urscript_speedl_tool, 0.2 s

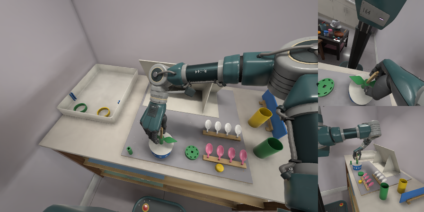R 4 451 220, 17 98 -13, -50 -3 -87, 19, tips 15 23 124, 15 70 125, 7 43 74, -10 39 65, -21 38 59. Base. Camera 581, 0 78 63, 100 0 0

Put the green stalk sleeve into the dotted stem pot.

speedl(in_tool([0.009, 0.002, -0.147, 0.00, 0.00, 0.00]), a=5)
rq_move(205)
set_thumb([0.000, 0.000, 0.000])
set_index([0.000, 0.000, 0.000])
set_middle([0.000, 0.000, 0.000])
set_ring([0.000, 0.003, 0.005])
set_little([0.000, 0.000, 0.000])
set_base([0.000, 0.000, 0.00])
